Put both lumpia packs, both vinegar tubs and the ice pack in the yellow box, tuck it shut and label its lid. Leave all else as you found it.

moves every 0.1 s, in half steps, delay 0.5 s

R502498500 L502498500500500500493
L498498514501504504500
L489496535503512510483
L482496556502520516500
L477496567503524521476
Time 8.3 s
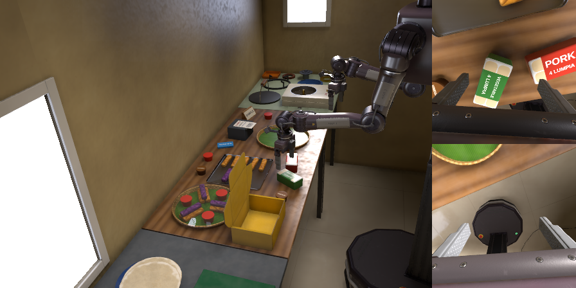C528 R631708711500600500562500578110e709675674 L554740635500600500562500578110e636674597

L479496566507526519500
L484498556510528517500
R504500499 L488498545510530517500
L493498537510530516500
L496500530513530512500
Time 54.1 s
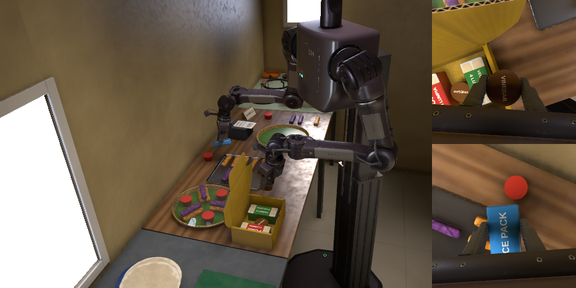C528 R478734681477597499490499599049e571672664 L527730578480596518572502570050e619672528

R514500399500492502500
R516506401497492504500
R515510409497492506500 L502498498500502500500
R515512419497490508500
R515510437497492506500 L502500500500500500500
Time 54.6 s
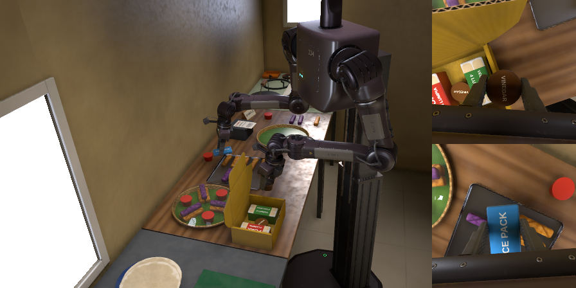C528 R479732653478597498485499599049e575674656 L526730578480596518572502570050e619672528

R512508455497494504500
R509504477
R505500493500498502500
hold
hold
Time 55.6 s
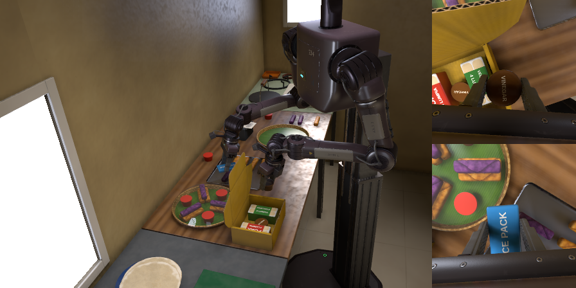C528 R484735627473596493476500597049e579671665 L526730578480596518572502569050e618672528

B491531466
B488540456
B486548447
B485554440
B485559434
B484562430
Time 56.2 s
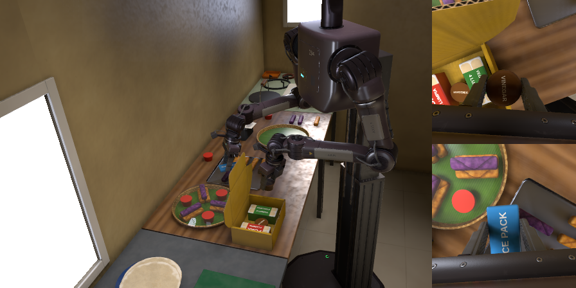C528 R487736628473596494479501598049e584671662 L528730578481597518574502567050e619672524

B484563429
B484562430
B485559433
B486555438
B487549445
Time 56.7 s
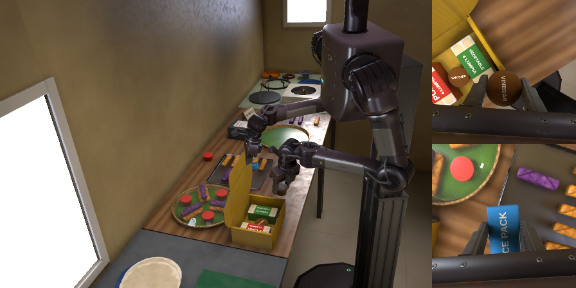C528 R513735624472596501503500600049e618671632 L541730566486596523588502547050e615672489

B488542453
B490533462
B493523473
B496513485
hold
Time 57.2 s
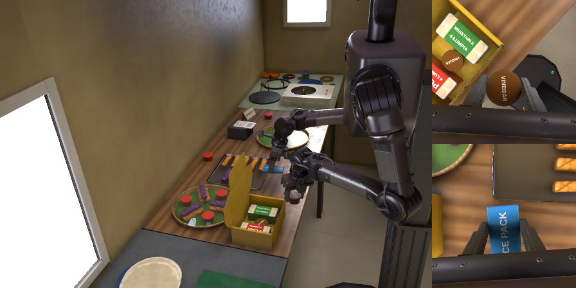C528 R539735614473596508528500596049e641671596 L551730551492596526597502523050e604672459

hold
hold
hold
hold
hold
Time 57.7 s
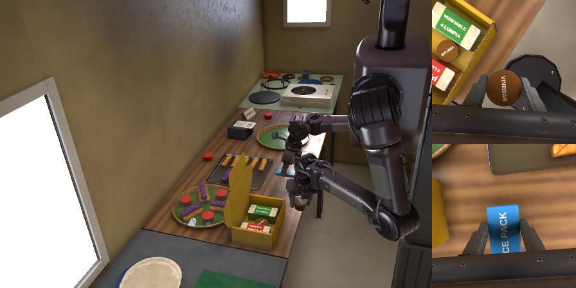C528 R549735608474596511539500592049e648671582 L554730543495596527599502512050e598673449

L501498496
hold
hold
R487498478 L490502484500504500500
R470496453 L478504467500506502500
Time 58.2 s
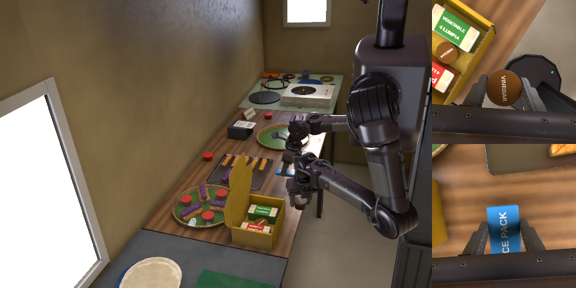C528 R549735609474596511539500592049e648671583 L554730544495596526599502513050e598672449

R457492431 L472506456502508502500
R447492418500498500500 L468508451502508502500
R441492413 L474508456500508500500
R441492413500498500500 L480504469500506500500
R443492413 L490502484
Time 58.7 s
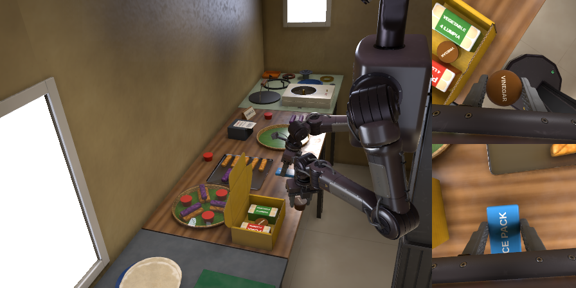C528 R548736607474596511539500592049e647671583 L553730543495596526599502511050e599672449

R443494413
R445494418500498500500
R452492425
R462492440
R473494458
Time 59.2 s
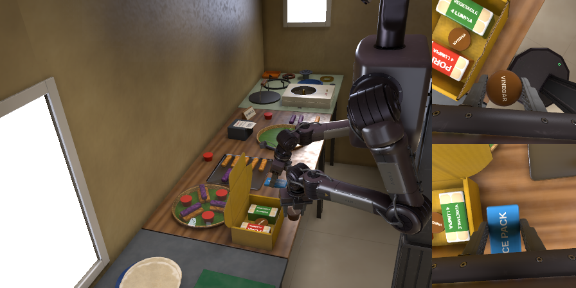C528 R531734584474596511537500593049e632673587 L545732532496596527600502504050e609670452

R489498478
R499498494
hold
hold
hold
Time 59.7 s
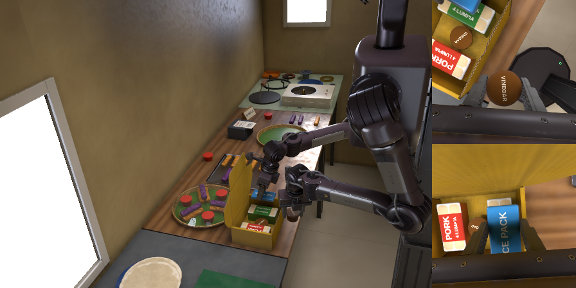C528 R518733565475596511537499593049e619674585 L545733532496596527600503504050e609670452

hold
R502500500
R504500501
hold
hold
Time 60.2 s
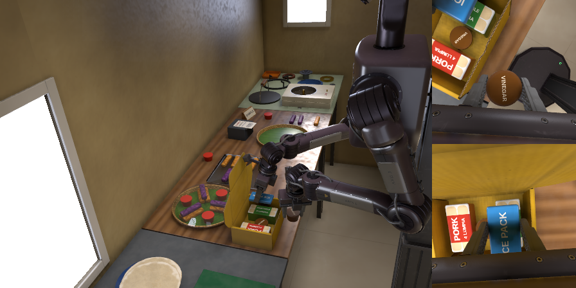C528 R517732563474596511537500593049e617674584 L545732532496596527600503504050e609670452

R502498500
hold
R499510504
R495528509
R490538511
R493538509
R497536508
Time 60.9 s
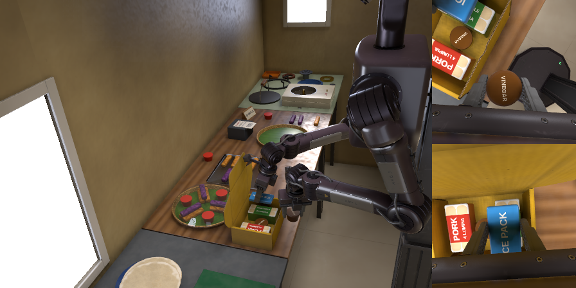C528 R517733563474596511537500593049e617674584 L545732532496596527600503504050e609670452

R499532506
R501526504
R502518502
R500510500
hold
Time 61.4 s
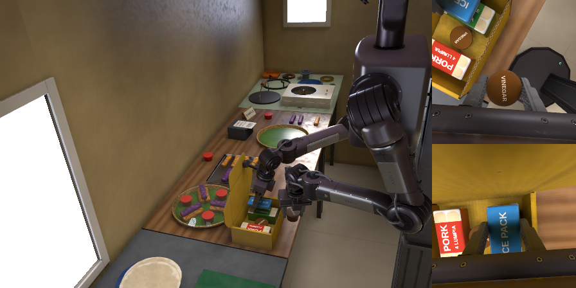C528 R515742566475596511537499593049e614673585 L545732532496596527600503504050e609670452

R502500500500500500510
R502500498500500500506
hold
hold
R502498500
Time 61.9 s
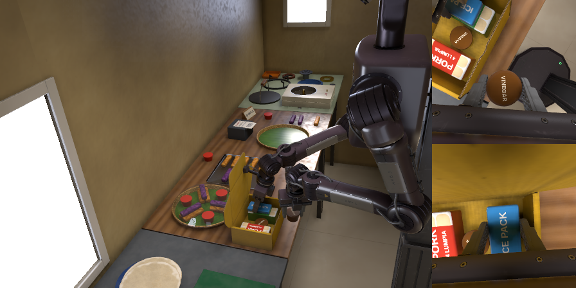C528 R515747566474596511537499593049e613673585 L545732532496596527600503504050e609670452

hold
hold
hold
R502472500 L520506487500502502500
R504446503 L542516473502504502500
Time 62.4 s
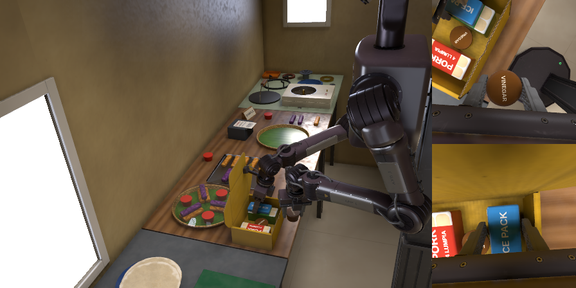C528 R515747566475596511537499593055e613673585 L545732532496596527600503504050e609670452

R510438514 L562528458502506502500
R518442531500500502500 L574534450503508505500
R527456556 L580536448503508505500e515458421
R533476571 L580534448504508503500
R529488565502502502500e533500511 L569530439502508502500
R522492547e523498511 L553522426502508502500
R511494526 L513502417500508502500
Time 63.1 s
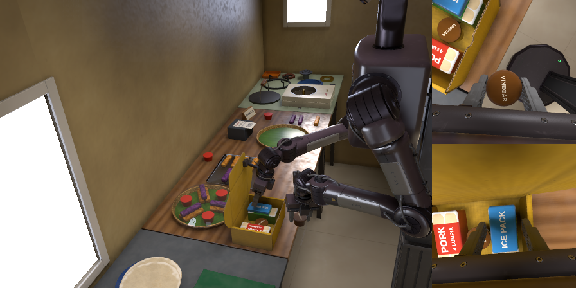C528 R515738568474596510536500593055e616674585 L553736527496596528600504502050e611666442

L475482416498506500500
R500500498 L445470430499502496500
L428464450497502495500
L419464485497502495500
L420470523497504495500
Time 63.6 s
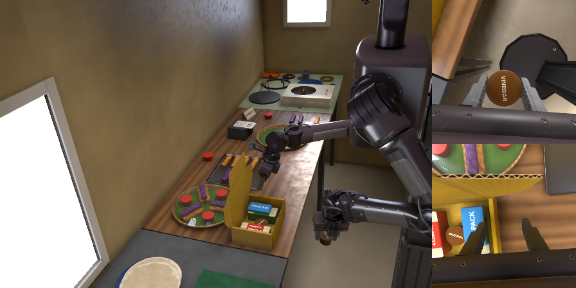C528 R523731584473596511537500593055e627674586 L572745508495595531600507493050e615651419

L430480557496504497500
L443488579496504499500
L452492588498506498500
L455492589
L455492591500504500500
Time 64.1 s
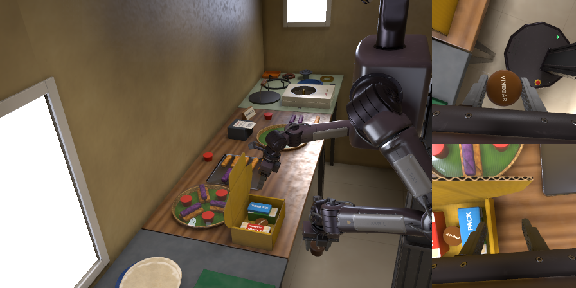C528 R522731584473596511537500593055e627674586 L554737495499596529599504490050e608657422

L453494588498506500500e442530597
L453494588498506498500
L455492589
L458492583500504500500
L462494573500504500500
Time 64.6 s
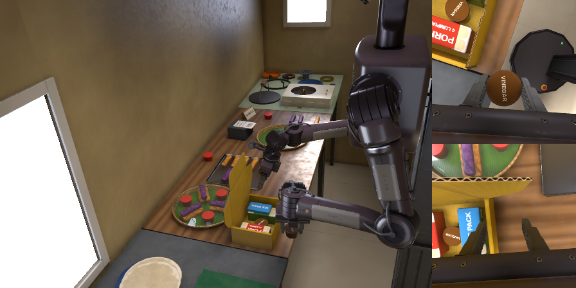C528 R522731584473596511537500593055e627674587 L539734517502596527599502486050e591673446

L470494556500502500500
L481494538500502500500
L492496517
L499498504
hold
